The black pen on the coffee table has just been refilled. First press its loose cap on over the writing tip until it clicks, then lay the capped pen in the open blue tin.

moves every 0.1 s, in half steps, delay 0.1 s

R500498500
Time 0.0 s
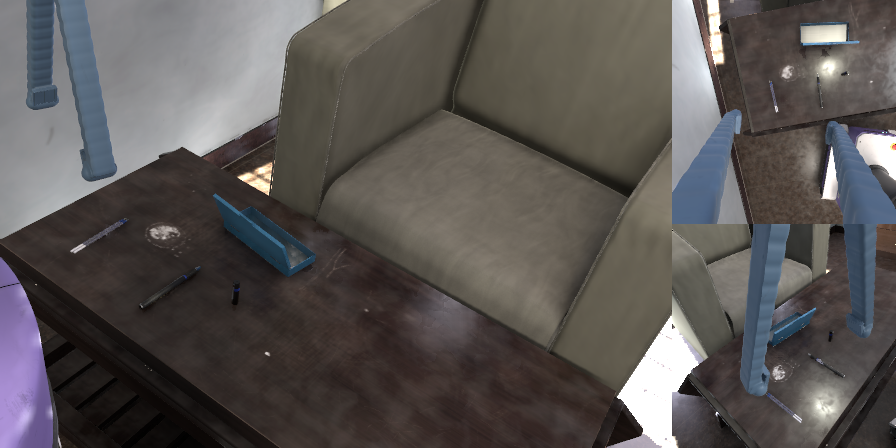C538 R416657474500600500563500422190e423457420

R507502497
R518508495500498500479
R537522490500494500500
R559536485500492500474
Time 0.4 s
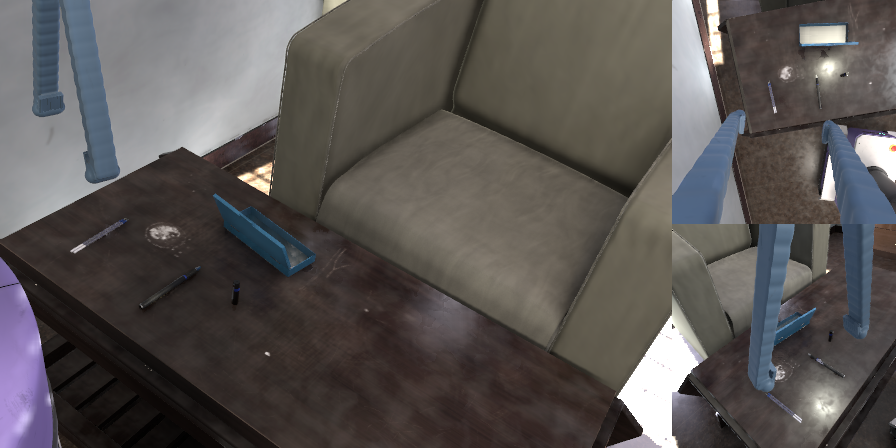C538 R420659472500600500564500424169e426459421

R576544484500492500500
R583546481500492500475
R583548481500490500500
R581550480501490498475
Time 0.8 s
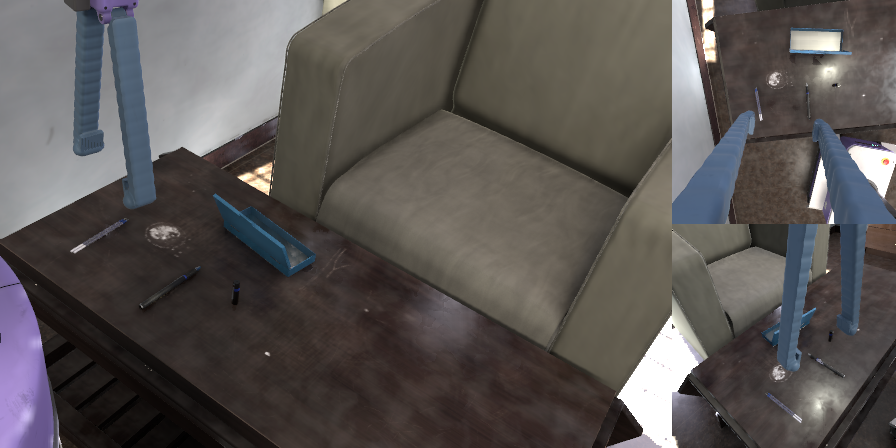C538 R437670469499600500569501428128e439465426

R581550480499490497500
R583548481499490497474
R583548481501492498500
R583548481501492498474
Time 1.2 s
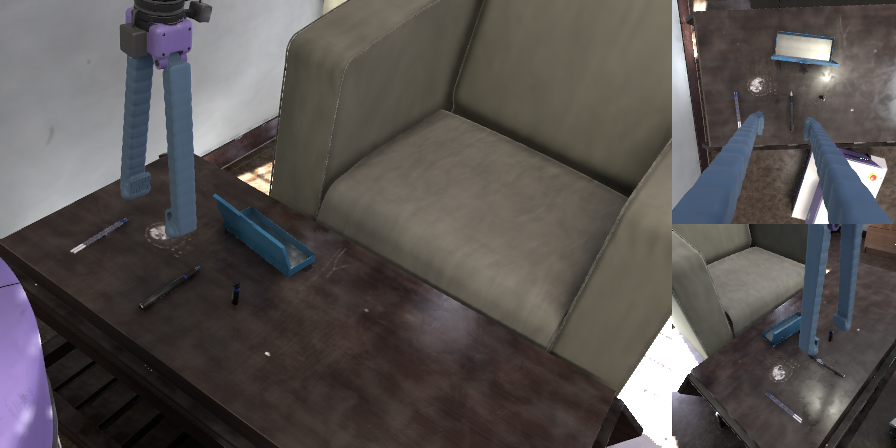C538 R455681465499600499574501433086e452474429

R582548479501490498500
R583548481502490497474
R581548480502490497500
R577546483501492498500
